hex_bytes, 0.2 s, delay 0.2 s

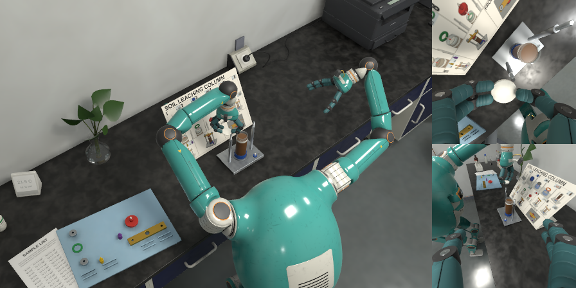R 458 1322 1393, -80 55 -25, -32 -4 95, 126, tips 0 -75 146, 12 74 147, -12 74 147. L 77 1423 1289, 2 100 -1, 97 -2 -23, 32, tips 0 26 129, 12 -23 130, -12 -24 130. Base. Camera 2467, 2 76 65, 100 -2 0

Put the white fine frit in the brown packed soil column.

8008008008008008000008008008008008008008008008008BB8EB954800800800DD5800800800800800800800800800800800800
